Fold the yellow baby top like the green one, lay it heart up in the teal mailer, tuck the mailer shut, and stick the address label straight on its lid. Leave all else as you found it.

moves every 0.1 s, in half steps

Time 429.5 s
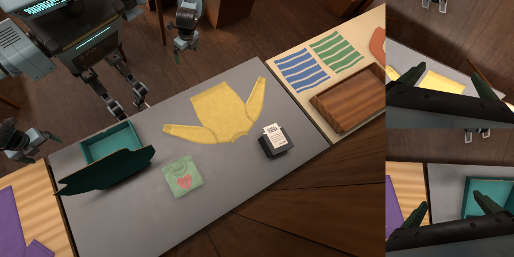C571 R357691293500600500572499570110e285640320 L498694414500600501571500570111e507651490

hold
B500501500
B501503499
B503506498
B505509497
B506512496
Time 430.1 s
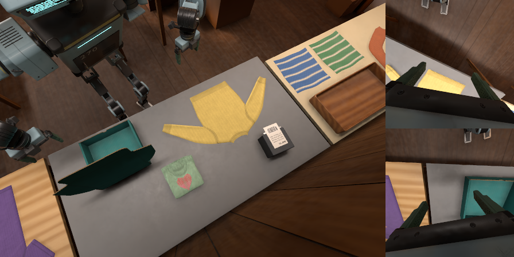C571 R358691294501600500572499569110e287640322 L501694415500600501572500570111e510651490

B507515494
B508518493
B510521493
B511524492
B512526491
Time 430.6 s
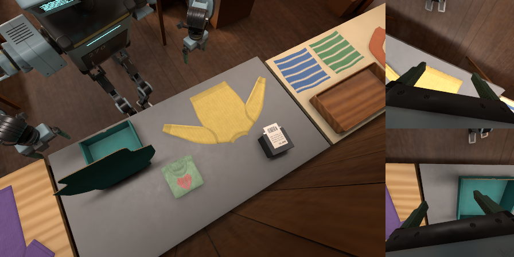C571 R365691298501600500574499568110e294640327 L511694415500600501573500568111e521651490

B513528490
B515530490
B516532489
B516534488
B517535487
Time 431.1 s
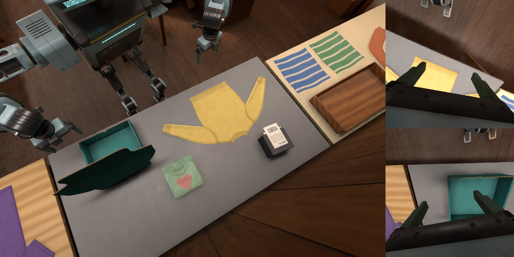C571 R377692303501600500576499565110e307640336 L527694415500600501576500565111e541651490

B518536487
B518538487
B518539486
B519540486
B519540486
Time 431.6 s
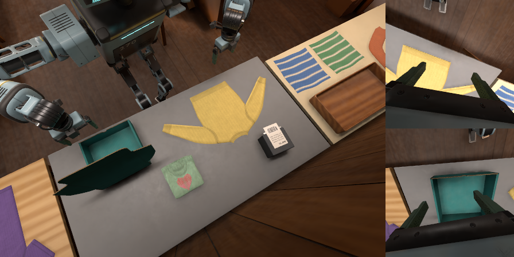C571 R391691311501600500580499561110e323640347 L547694414500600501579500561111e564651488

B520540486
B520540486
B519539486
B518539486
B518538486
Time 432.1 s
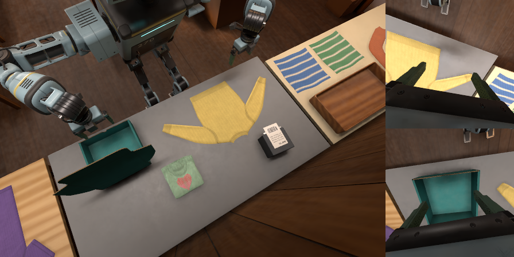C571 R407691317501600500583499556110e341640356 L568694412500600501582500557111e589651485

B518537487
B518536488
B517535488
B516533488
B515531489
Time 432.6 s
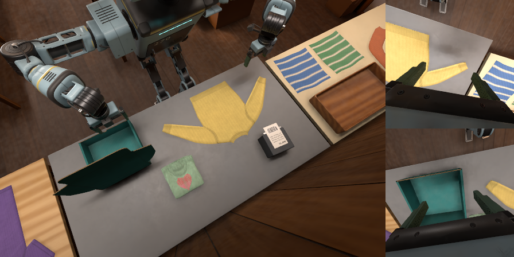C571 R422691321500600500585499552110e357640364 L586694409500600501585500553111e611651481

B514530490
B513527490
B512525491
B510522492
B509520493
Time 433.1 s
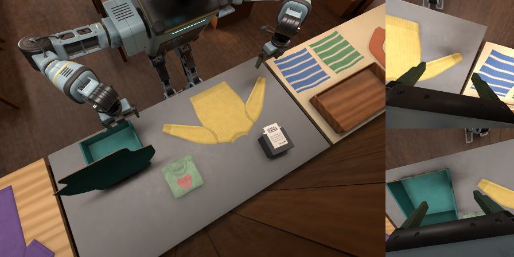C571 R432691325500600500587499549110e370640370 L600694407500600501587500550111e627651478

B508517494
B507514495
B505511496
B504508497
B502505498
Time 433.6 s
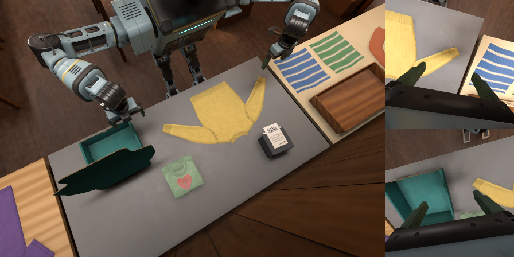C571 R438691326501600500588499548110e376640372 L607694405500600501588500548111e635651476

hold
hold
hold
L502504501500506500495
L504510501500514500488
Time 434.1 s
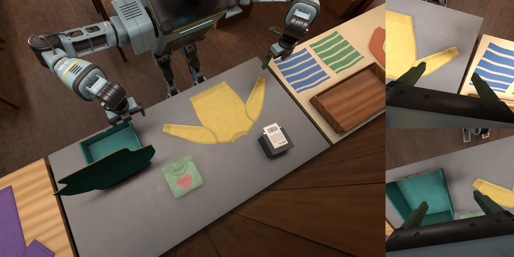C571 R438691326501600500588499548110e376640372 L607694405500600501588500547106e636651476

L505514504500518500500
L503516503500520500491
L503520503500524500500
L506522502500526500491
L505528504500526500500
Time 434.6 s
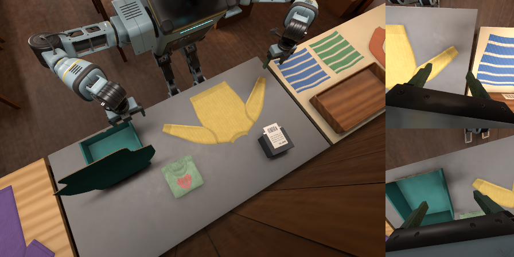C571 R438691326501600500588499548110e376640372 L608699406500600501596500528080e636654477

L505532504500528500490
L505536504498530499500
L506538502498530499489
L504542501500530500500
L504544501500530500491
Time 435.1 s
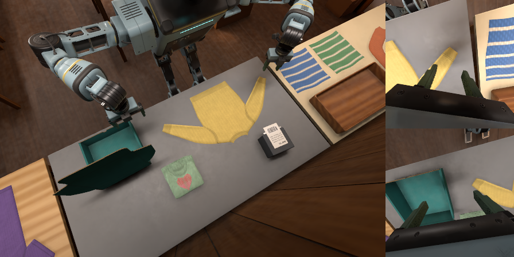C571 R438691326501600500588499548110e376640372 L610709407500600500600500501059e636657479

L503546503500530500500
L503548503500530500490
L502548501498530499500e499508502
L502548501498528499494
L500544500500524500500
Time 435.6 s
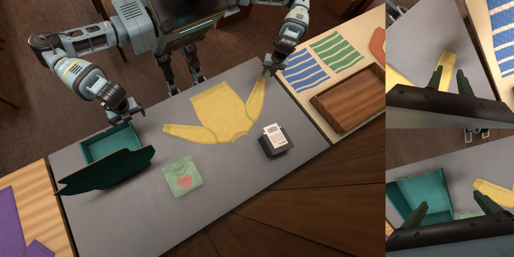C571 R438691326501600500588499548110e376639373 L611722407500600500596500473034e636661480

L500546500500520500500
L500546500
L500544500
L500540500500500500500
L498536499
